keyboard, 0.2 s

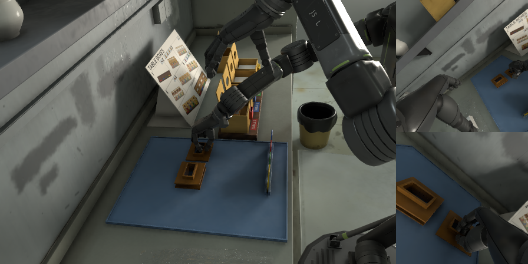R -51 767 1042, -5 100 1, -98 -5 20, 2, tips 15 37 124, 24 54 125, 6 54 125, -10 41 65, -21 39 59. L 61 320 703, 0 100 0, 97 0 -23, 96, tips 15 12 123, 21 -106 124, 4 -106 125, -13 -107 122, -28 -104 102. Base. Camera 793, -5 56 83, 100 9 0

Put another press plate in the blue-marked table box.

R> x2 thumb 0 4 -2 index 0 -1 -1 middle 0 -2 -1 ring 0 0 -1 little 0 0 -1
